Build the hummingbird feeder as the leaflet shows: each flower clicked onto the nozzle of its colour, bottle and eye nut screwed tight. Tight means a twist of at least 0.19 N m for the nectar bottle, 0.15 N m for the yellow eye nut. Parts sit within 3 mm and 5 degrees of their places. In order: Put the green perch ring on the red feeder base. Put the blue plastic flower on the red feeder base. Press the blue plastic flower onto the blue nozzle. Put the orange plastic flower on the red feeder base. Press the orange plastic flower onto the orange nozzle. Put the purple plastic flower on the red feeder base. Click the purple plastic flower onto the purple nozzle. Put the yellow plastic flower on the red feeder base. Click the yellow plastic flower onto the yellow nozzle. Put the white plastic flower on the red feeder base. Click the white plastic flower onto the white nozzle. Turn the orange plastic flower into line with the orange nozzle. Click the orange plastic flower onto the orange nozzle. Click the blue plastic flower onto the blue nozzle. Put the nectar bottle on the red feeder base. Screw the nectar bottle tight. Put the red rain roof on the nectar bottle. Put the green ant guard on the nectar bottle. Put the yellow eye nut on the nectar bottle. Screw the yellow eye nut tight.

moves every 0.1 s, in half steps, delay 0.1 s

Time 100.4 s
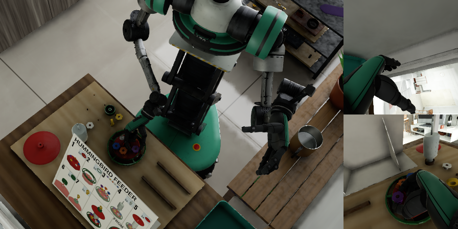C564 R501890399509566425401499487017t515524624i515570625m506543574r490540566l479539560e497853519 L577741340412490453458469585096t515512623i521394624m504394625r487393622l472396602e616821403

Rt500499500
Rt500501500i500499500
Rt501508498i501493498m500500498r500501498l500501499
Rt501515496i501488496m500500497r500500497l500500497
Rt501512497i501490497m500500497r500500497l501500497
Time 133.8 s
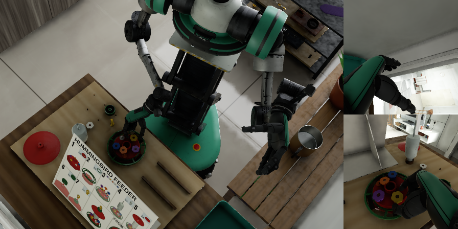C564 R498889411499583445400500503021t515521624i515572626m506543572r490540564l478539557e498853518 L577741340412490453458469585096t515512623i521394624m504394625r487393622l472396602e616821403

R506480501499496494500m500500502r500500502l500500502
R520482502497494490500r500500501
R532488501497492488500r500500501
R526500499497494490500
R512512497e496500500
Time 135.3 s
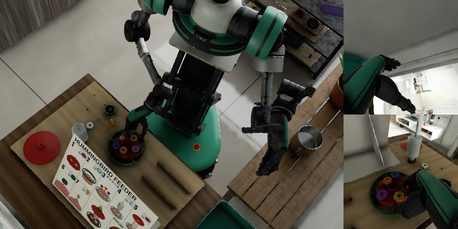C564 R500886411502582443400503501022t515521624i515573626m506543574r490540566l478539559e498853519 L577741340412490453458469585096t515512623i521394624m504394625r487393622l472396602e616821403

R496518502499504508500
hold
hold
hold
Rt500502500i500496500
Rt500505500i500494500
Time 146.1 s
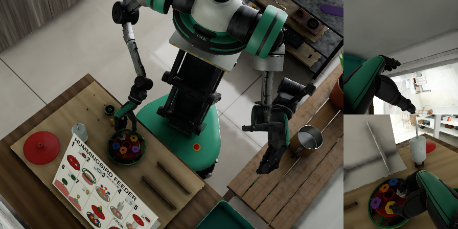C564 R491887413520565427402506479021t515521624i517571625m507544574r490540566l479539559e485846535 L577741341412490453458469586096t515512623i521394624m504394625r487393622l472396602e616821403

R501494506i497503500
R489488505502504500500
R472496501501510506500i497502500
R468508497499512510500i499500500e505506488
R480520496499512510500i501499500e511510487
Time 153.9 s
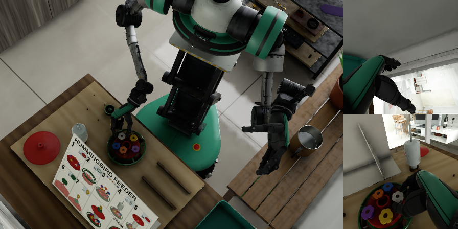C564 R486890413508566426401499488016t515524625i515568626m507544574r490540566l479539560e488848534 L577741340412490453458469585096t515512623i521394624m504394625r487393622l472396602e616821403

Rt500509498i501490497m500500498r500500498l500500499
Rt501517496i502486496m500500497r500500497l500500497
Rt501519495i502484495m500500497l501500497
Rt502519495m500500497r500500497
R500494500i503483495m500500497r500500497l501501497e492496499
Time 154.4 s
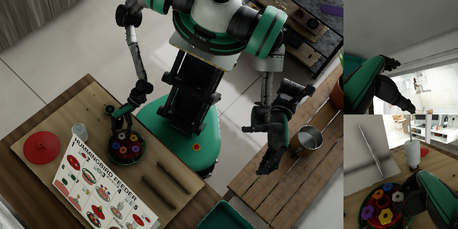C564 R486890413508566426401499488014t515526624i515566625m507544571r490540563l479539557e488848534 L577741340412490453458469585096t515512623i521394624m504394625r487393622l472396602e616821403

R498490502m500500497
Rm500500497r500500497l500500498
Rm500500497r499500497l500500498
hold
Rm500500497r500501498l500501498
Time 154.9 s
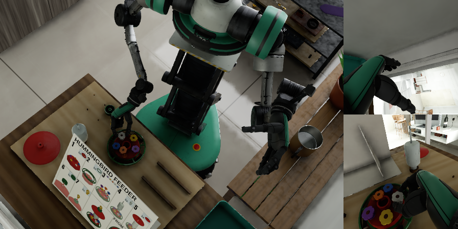C564 R486889413508566426401499488014t515526624i516566625m507544566r490540559l479540553e487847534 L577741340412490453458469585096t515512623i521394624m504394625r487393622l472396602e616821403

R500498500
R500488500
R500480500m500501498r499501499l500501499
R500484500
hold
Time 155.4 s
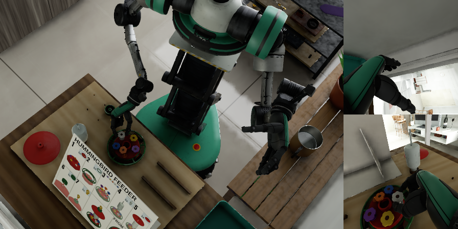C564 R486886413508566426401499488014t515526624i516566625m507545563r490542557l479541551e487847534 L577741340412490453458469585096t515512623i521394624m504394625r487393622l472396602e616821403

Rr500501499
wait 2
R500504500504500498500
R502510498506500497500
R502516498506500497500
R502520500
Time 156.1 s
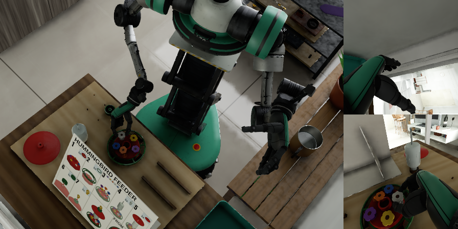C564 R486888413509569428401501488015t515526624i516566625m507545562r490542556l478541551e487847533 L577741340412490453458469585096t515512623i521394624m504394625r487393622l472396602e616821403

R500514500
hold
hold
hold
Rt502509498i501492498
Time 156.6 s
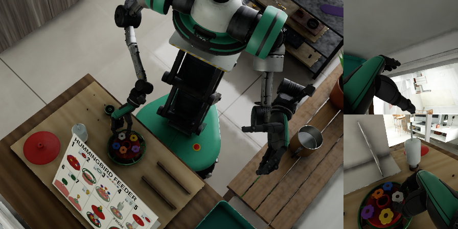C564 R486890413509569428401501488015t515526624i516566625m507545562r490542556l478541551e488848532 L577741340412490453458469585096t515512623i521394624m504394625r487393622l472396602e616821403

R500498500t500499500i500499500
Ri500501500
Rt499498500i500501500
Rt500498500i500502500
Rt500498500i500502500
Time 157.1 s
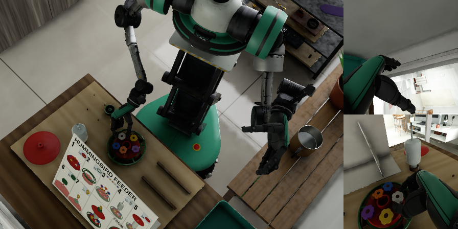C564 R486890413509569428401501488018t515523624i516568626m507545562r490542556l478541551e488848532 L577741340412490453458469585096t515512623i521394624m504394625r487393622l472396602e616821403

Rt500497500i500503500
Rt500499500i500503500m500499505r500498503l501498502
Rm500499506r500498506l500498505
Rm500500506r500498506l500498505
R500498500m499500506r500500503
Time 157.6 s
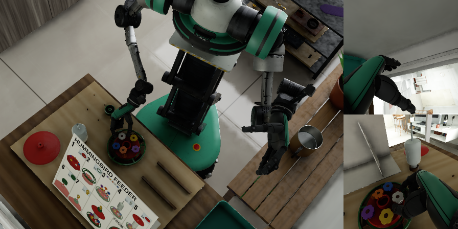C564 R486890413509569428401501488022t515521624i516572626m507544568r490540562l478539555e488848532 L577741340412490453458469585096t515512623i521394624m504394625r487393622l472396602e616821403

R500496500m499500505r500500502
R500490500498500500500m500499504r500500502l501500502
R502482502498496496500m500500502r500500502
R514482505497492492500r500500502
R529486507495490489500m500500501r500500502l500500502e487490513
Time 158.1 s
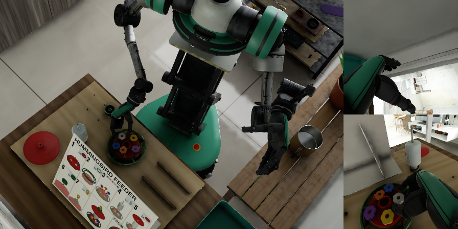C564 R487886413513568428401504485021t515521624i516572626m506544574r490540565l479539558e486847534 L577741340412490453458469585096t515512623i521394624m504394625r487393622l472396602e616821403

R530496505497492492500e491494509
R516508502498494496500
R504518496
R503524494i499500500
R505526494
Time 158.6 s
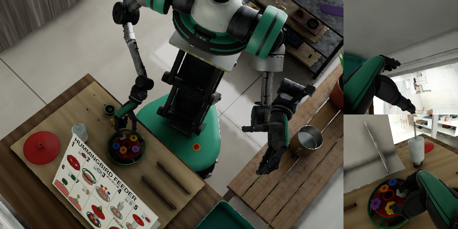C564 R491887413518565426402506481021t515521624i517571625m506543574r490540566l479539560e486846535 L577741341412490453458469586096t515512623i521394624m504394625r487393622l472396602e616821403

R504524496
R502514500i497502500
R501494506
R489488505504504500500i497502500
R472494501501510506500i497502500
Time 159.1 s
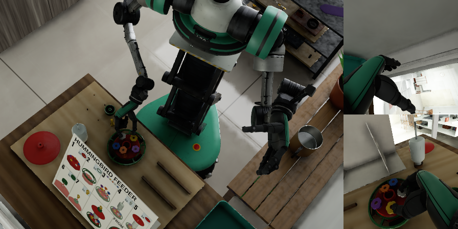C564 R491886413518566427402506481021t515521624i515572625m506543574r490540566l479539560e486846535 L577741340412490453458469585096t515512623i521394624m504394625r487393622l472396602e616821403

R470508497499512510500i499500500
R482522498499512510500i501499500
R492522497499508506500
R498512498500504502500
R500502500
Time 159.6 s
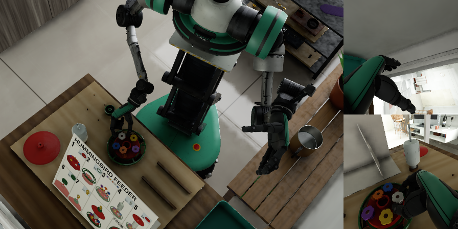C564 R486890413507566425401499490021t515521624i515572625m506543574r490540566l479539560e489848533 L577741340412490453458469585096t515512623i521394624m504394625r487393622l472396602e616821403

hold
hold
Rt500505500i500495500
hold
Ri500495500
Rt500499500i500495500
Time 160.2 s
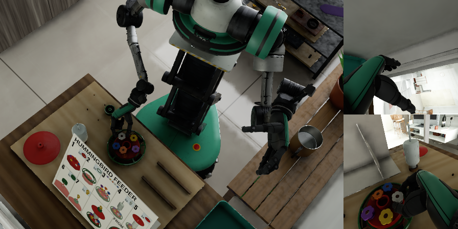C564 R486890413507566425400499490016t515525624i515568626m506543574r490540566l479539560e489848533 L577741340412490453458469585096t515512623i521394624m504394625r487393622l472396602e616821403

Rt500502499i500497499
Rt501510498i501491498m500500498r500500498l500501498
Rt502517496i502487496m500500497r500500497l501500497
Rt501518495i502485495m500500497r500500497l501500497
R500496500t501518495i502484495m500500497r500500497l501501497
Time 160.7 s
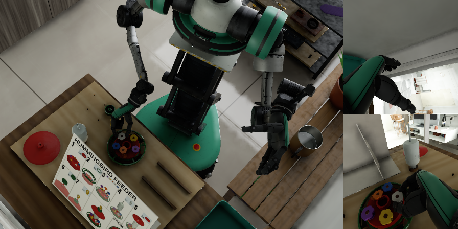C564 R486890413507566425400499490014t515526624i516566625m506543572r490540563l479539557e489848533 L577741340412490453458469585096t515512623i521394624m504394625r487393622l472396602e616821403

R500492500500500502500m500500497r500500497l501501498
R500492500m500500497r500500497l500500498
Rm500500497r500500497l500500498e492498499
Rt501512497i501489497m500500497l500500498
Rt501507499i501493499m500500497r500501497l500501498
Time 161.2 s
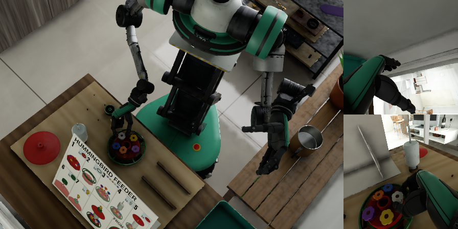C564 R486889413506566425400499490014t515526624i515566625m507544567r490540559l479540553e488848533 L577741340412490453458469585096t515512623i521394624m504394625r487393622l472396602e616821403

Rm500500497
R498492502m500501498l500501499
R500482502i501492498r500502499l500501499
R500482500
R500490500
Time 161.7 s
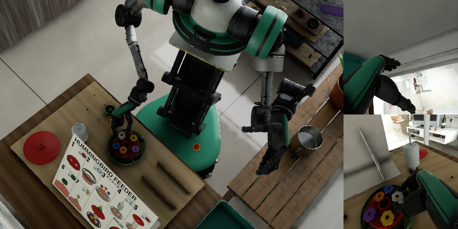C564 R486886413506566425400499490015t515526624i515567625m507544564r490542557l478541551e488848534 L577741340412490453458469585096t515512623i521394624m504394625r487393622l472396602e616821403

hold
hold
hold
R500508500
R500516500498500500500
R502518500
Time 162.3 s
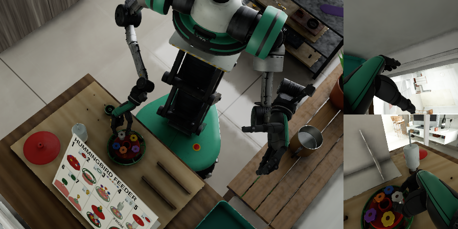C564 R486887413506566425400499490015t515525624i515567625m507545564r490543557l478542551e488848534 L577741340412490453458469585096t515512623i521394624m504394625r487393622l472396602e616821403

R502516500
R500510500
hold
hold
Rt500506499i501495499
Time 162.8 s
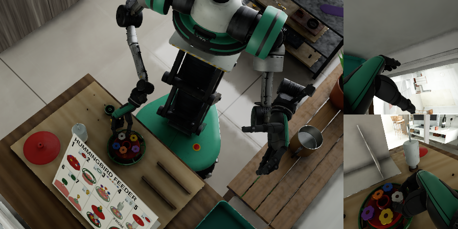C564 R486890413507566425400499490015t515525624i515567625m507545564r490543557l478542551e489848534 L577741340412490453458469585096t515512623i521394624m504394625r487393622l472396602e616821403

Rt500502500i500498500
Rt500499500i500501500
Rt500499500i500501500
Rt500498500i500502500
Rt500498500i500502500
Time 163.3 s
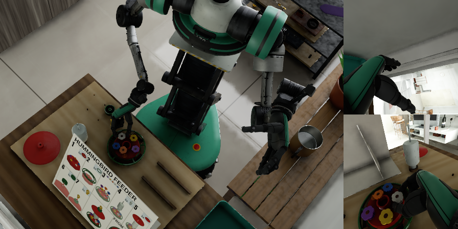C564 R486890413506566425400499490018t515524625i515568626m507545564r490543557l478542551e489848534 L577741340412490453458469585096t515512623i521394624m504394625r487393622l472396602e616821403

Rt500497500i500503500
Ri500503500m500499504r500499502l500499501
Rt500499500m500500506r500497504l500498505
Rm500500506r500498506l500499504
Rm500500506
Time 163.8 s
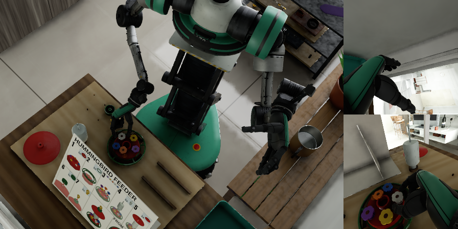C564 R486890413506566425400499490022t515521625i515572626m507544569r491540560l478540554e489848534 L577741340412490453458469585096t515512623i521394624m504394625r487393622l472396602e616821403

R500496500m500500502r500499503l500500502
R500492500m500500502r500500502
R502486500500496496500m500500502r500500502
R508482501503492492500r500501503l501499503
R520482504503488490500
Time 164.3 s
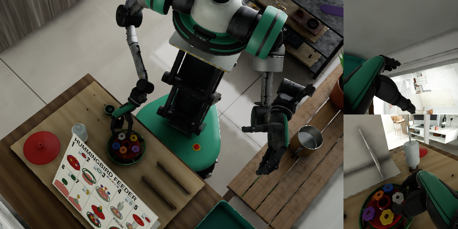C564 R486888413509566425401500488022t515521625i515573626m507544573r491540564l478540557e487847534 L577741340412490453458469585096t515512623i521394624m504394625r487393622l472396602e616821403

R530488505501486488500
R524502502501490492500
R510514499e496498498
R504522496
R503528494
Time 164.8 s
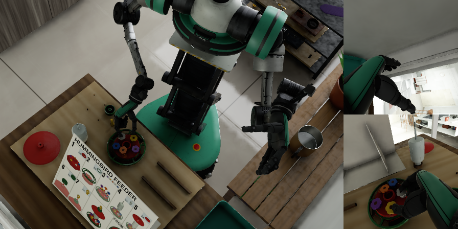C564 R491887413518565427402506481021t515521625i516572625m507544574r491540566l479539560e486846535 L577741340412490453458469585096t515512623i521394624m504394625r487393622l472396602e616820403

R505526494
R504520498
R502504502
R497490506i497502500
R482490502502506502500
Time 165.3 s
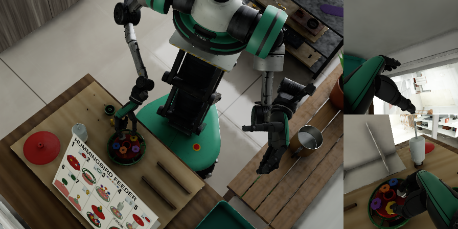C564 R492887413518565426402505481021t515521625i517572626m507544574r491540566l479539560e486847535 L577741341412490453458469585096t515512623i521394624m504394625r487393622l472396602e616821403

R468500499499512508500i498502500
R474514497499512510500i499500500
R486522499499510508500i500499500e513508489
R496518498499508506500i501499500e509506491
Re504502496
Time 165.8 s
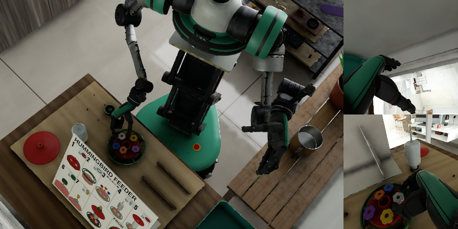C564 R486889413508566425401500489022t515521625i514573625m507544574r491540566l479539560e488848533 L577741340412490453458469585096t515512623i521394624m504394625r487393622l472396602e616820403

R500500500500500500500
hold
hold
Rt500504500i500497500
Rt500506500i500495500
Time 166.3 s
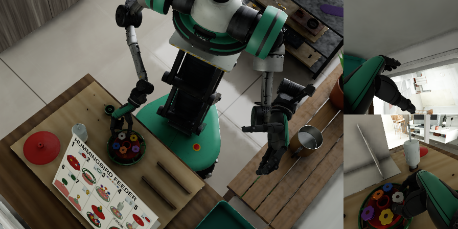C564 R486890413507566425401499490022t515521625i515572625m507544574r491540566l479539560e489848533 L577741340412490453458469585096t515512623i521394624m504394625r487393622l472396602e616821403

Ri500495500
Rt500501500i500494500
Rt500502500i500498500
Rt501509498i501493498m500500499r499500499l500500499
Rt502516496i502487496m500500497r499500497l500500497
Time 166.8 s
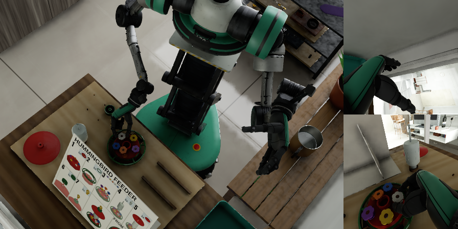C564 R486890413507566425401499490016t515524625i515568626m507544574r491540566l479539560e488848533 L577741340412490453458469585096t515512623i521394624m504394625r487393622l472396602e616821403

Rt502519494i503483495l501500497
Ri502484495m500500497r500500497
R498496500t501518495i502483495m500500497r500500497l501501497
R498492500m500500497
Rm500500497r500500497l500500498
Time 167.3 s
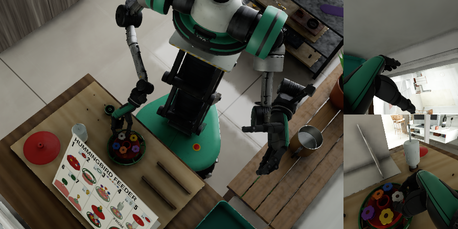C564 R486889413507566425401499490014t515527624i515567625m507544569r490540562l479540555e488848533 L577741340412490453458469585096t515512623i521394624m504394625r487393622l472396602e616821403

Rm500500497r500501497l500500498
R500498502
Rm500500497r500501497l500501498
R500498500
R500488500
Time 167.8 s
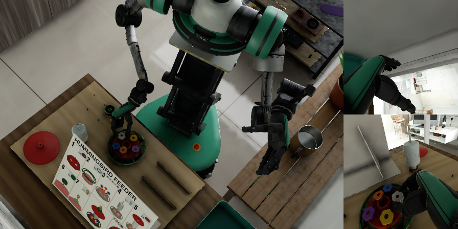C564 R486889413507566425401499490014t515526624i515566625m507544565r490541558l478540552e488848533 L577741340412490453458469585096t515512623i521394624m504394625r487393622l472396602e616821403

R500480500m500501498r500501499l500501499
R500484500
hold
R500498500r500501499
hold
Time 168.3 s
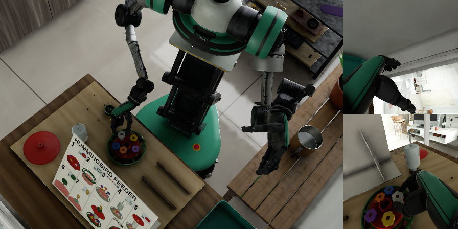C564 R486886413507566425401499490014t515527624i515566625m507545563r490542556l478541551e488847534 L577741340412490453458469585096t515512623i521394624m504394625r487393622l472396602e616821403

hold
R502508500502500502500
R502516500
R502518500
R502514500
R502508500
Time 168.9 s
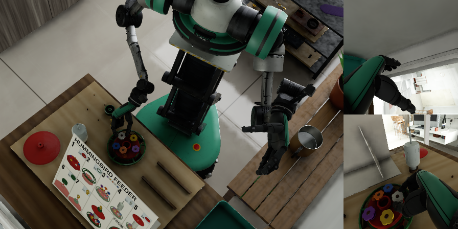C564 R486889413506567426401498490014t515527624i515566625m507545563r490543556l478541551e489848533 L577741340412490453458469585096t515512623i521394624m504394625r487393622l472396602e616821403

hold
hold
hold
Rt501509498i501491498
Rt500499500i500499500
Ri500501500
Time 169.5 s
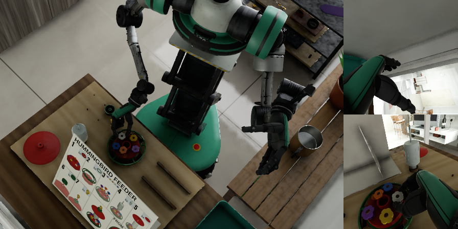C564 R486889413506567426401498490015t515526624i515567625m507545563r490543556l478541551e489848533 L577741340412490453458469585096t515512623i521394624m504394625r487393622l472396602e616821403

Rt500499500i500501500
Rt500498500i500502500
Rt500497500i500502500
Rt500497500i500503500
Rm500499504r500500503l500500502
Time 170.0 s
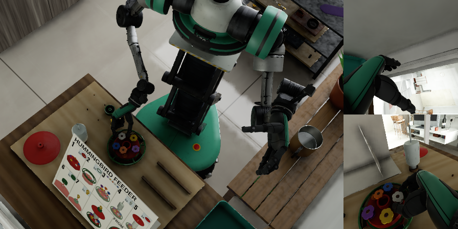C564 R486889413506567426401498490021t515522624i515571626m507545563r490543556l478541551e489848533 L577741340412490453458469585096t515512623i521394624m504394625r487393622l472396602e616821403

Rm500499506r500499504l500499503
Rm499500506r500498507l501498506
R498498500m499500506
R498496500m500500505r499501503l500500503
R500490500500498498500m500499504r500500502l500500502
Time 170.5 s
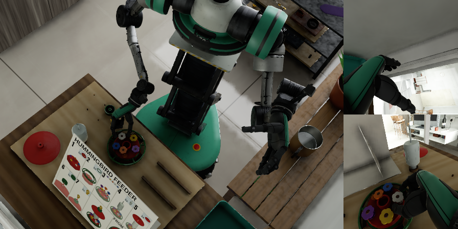C564 R486889413506567426401498490022t515521624i515572626m506544572r490541563l479540557e489848533 L577741340412490453458469585096t515512623i521394624m504394625r487393622l472396602e616821403

R504484500501494494500m500500502r500500502l500500502
R514482503501490490500m500500502
R525486507501486488500m500500501r500499501
R528496505501488490500r500499501
R516508502
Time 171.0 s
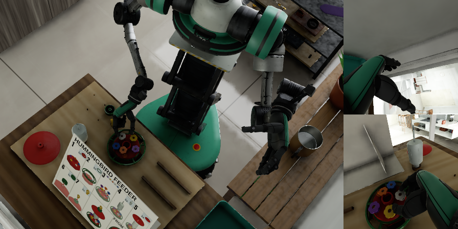C564 R491886414518566427402506481021t515521624i515572626m506543574r490540566l478539559e486846535 L577741340412490453458469585096t515512623i521394624m504394625r487393622l472396602e616821403

R506518497500498498500e498502496
R503526494e501504492
R505528494
hold
R504514498
